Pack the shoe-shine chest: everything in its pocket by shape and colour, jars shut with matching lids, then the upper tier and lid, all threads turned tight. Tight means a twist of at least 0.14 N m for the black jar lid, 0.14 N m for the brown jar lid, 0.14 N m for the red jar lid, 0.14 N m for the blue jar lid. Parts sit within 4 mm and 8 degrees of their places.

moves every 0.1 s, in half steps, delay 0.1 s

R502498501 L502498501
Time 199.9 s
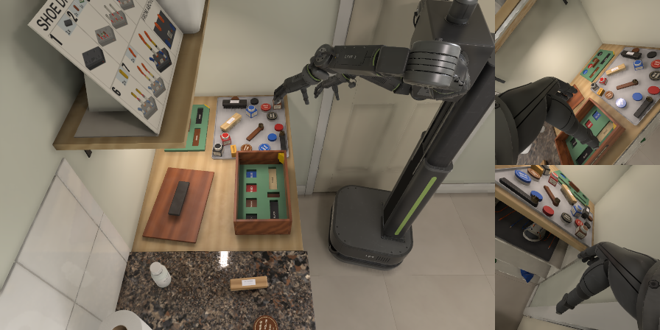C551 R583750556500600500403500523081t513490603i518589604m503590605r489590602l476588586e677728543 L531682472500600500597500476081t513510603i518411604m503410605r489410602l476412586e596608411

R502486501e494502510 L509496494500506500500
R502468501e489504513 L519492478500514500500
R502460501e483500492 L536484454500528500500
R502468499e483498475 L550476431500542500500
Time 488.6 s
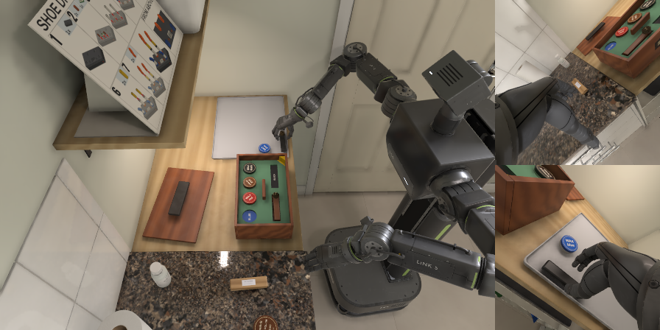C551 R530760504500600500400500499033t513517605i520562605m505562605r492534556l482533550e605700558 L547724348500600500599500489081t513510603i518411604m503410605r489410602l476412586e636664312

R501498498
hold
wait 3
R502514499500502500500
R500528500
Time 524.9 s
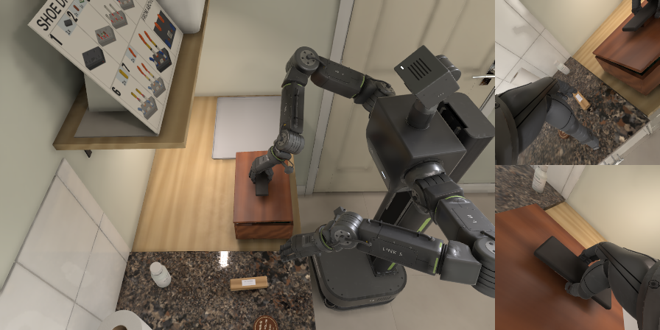C551 R505739430503600496400503502023t513519604i520557605m506554604r491536547l481536542e542669503 L531724356500600500599500488081t513510603i518411604m503410605r489410602l476412586e620663320

R506512500506502509500
R508508498
R508504498
R506500498501500502500
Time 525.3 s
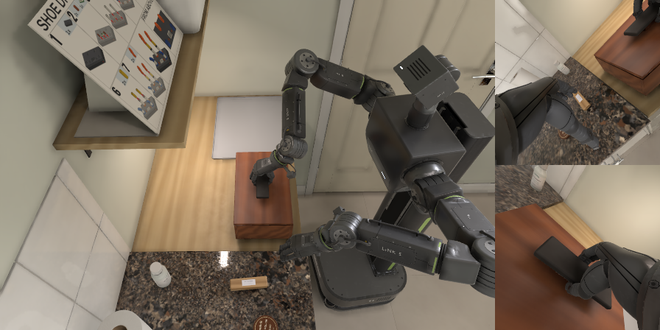C551 R505741430498600499400498503023t513520604i520557605m506554604r491536547l481536542e542669500 L531724356500600500599500488081t513510603i518411604m503410605r489410602l476412586e620663321

hold
R504498501
Re501496496
hold
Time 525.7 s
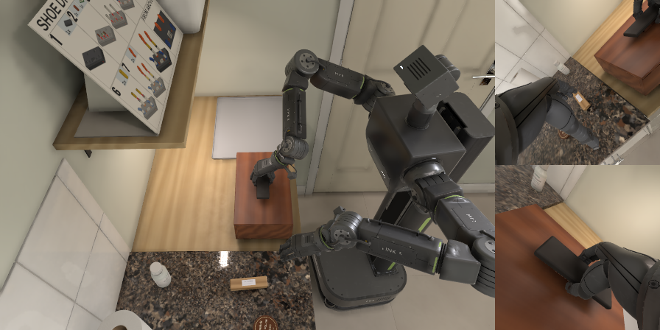C551 R506741430498600500400498502023t513520604i520558605m506554604r491536547l481536542e542669499 L531724356500600500599500488081t513510603i518411604m503410605r489410602l476412586e620663321

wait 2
R503500503t501508499i500496500m499495498
Rt499500500i500499500m500499500
R503498503t500499500i500501500m500501500
R503498503t500498500i500501500m500501500
Rt500498500i500501500m500502500
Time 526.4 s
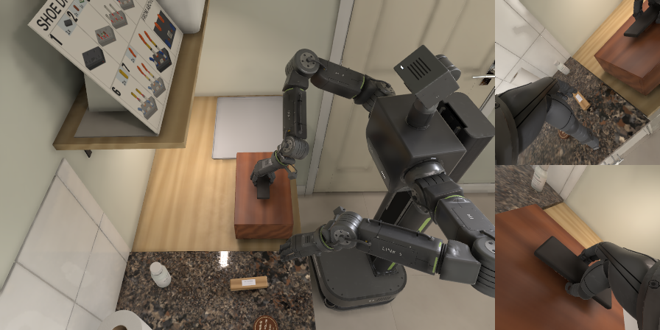C551 R506741429498600500400498502027t513519604i520560605m506556604r491536547l481536542e542669499 L531724356500600500599500488081t513510603i518411604m503410605r489410602l476412586e620663321

Rt500497500i500502500m500503500
Rt500490501i499509500m500512501r500499503l500499503
Rt500485501i499513500m500515501
Rt500484500i500510500r500499506l500499503
Rt500487499i500505500m499506500r500499504l501498504
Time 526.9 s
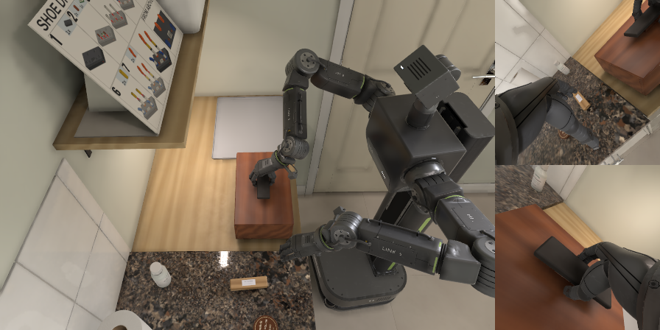C551 R506741430497600500400497502044t513511604i520568605m506566605r491535549l481535545e542668499 L531724356500600500599500488081t513510603i518411604m503410605r489410602l476412586e620663321

Rt500493499r500500503l501499503
Rt500503500r500500502
Rt500506501m500501500r500500502l500500501
R502494501t500506501l500500501
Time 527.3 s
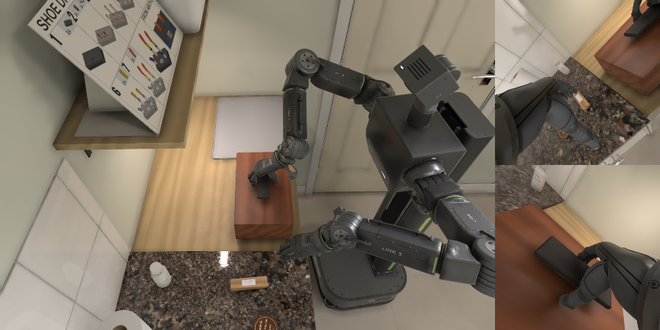C551 R506741430497600500400497502060t513499604i520573605m505572605r491534553l482533548e542669499 L531724356500600500599500488081t513510603i518411604m503410605r489410602l476412586e620663321

R502474501t500504500l500500501
R503448503r500500501e514472507
R501412504e532440504
R503386503e541428506
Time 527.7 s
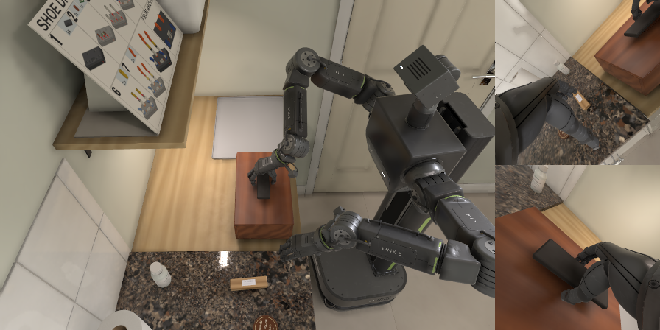C551 R506738429497600499400497503054t513506604i520573605m505573605r491534555l482533549e543667500 L531724356500600500599500488081t513510603i518411604m503410605r489410602l476412586e620663321

R502388501l500500501e539436506
R504408501e532450504
R502446501e521470501
R501472502l501499500e512484499
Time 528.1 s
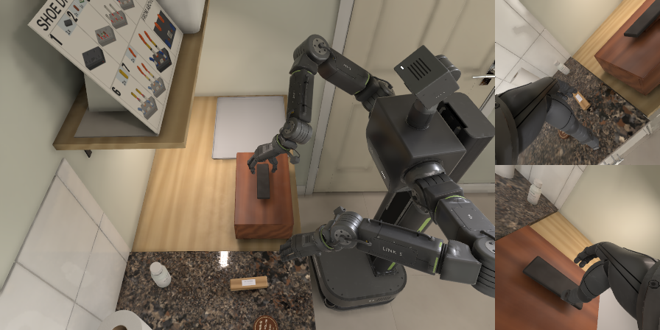C551 R506720430497600499400497502054t513506604i520573605m505573605r491534555l482533550e549656501 L531724356500600500599500488081t513510603i518411604m503410605r489410602l476412586e620663321

hold
hold
hold
R503500503
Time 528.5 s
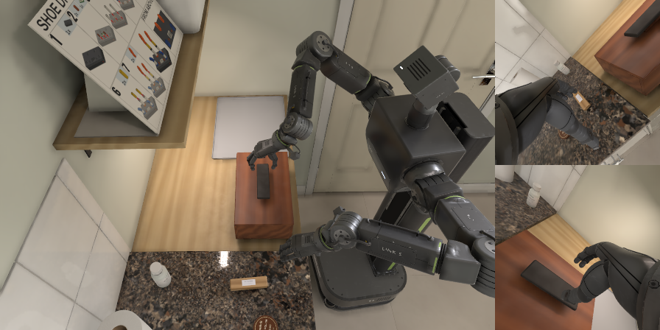C551 R506717429497600499400497502054t513506604i520573605m505573605r491534555l482532550e551654501 L531724356500600500599500488081t513510603i518411604m503410605r489410602l476412586e620663321

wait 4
R503500503
hold
hold
R501500502
hold
hold
hold
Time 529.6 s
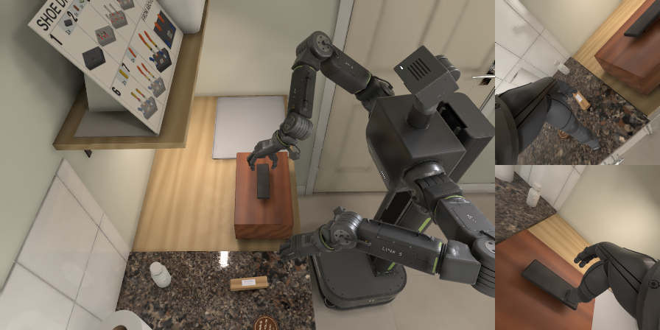C551 R506717430497600500400497502054t513506604i520573605m505573605r491534555l482532550e551654501 L531724356500600500599500488081t513510603i518411604m503410605r489410602l476412586e620663321

hold
hold
hold
hold
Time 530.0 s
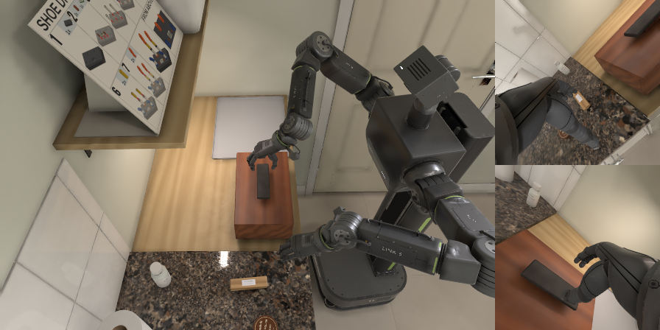C551 R506718429497600500400497502054t513506604i520573605m505573605r491534555l482532550e551654501 L531724356500600500599500488081t513510603i518411604m503410605r489410602l476412586e620663321

hold
hold
hold
hold
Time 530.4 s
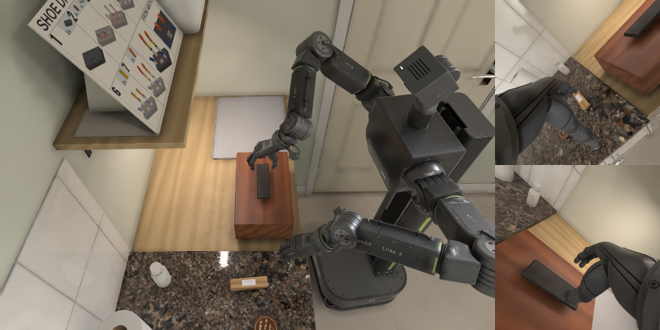C551 R506718430497600500400497502054t513506604i520573605m505573605r491534555l482532550e551654501 L531724356500600500599500488081t513510603i518411604m503410605r489410602l476412586e620663321

done
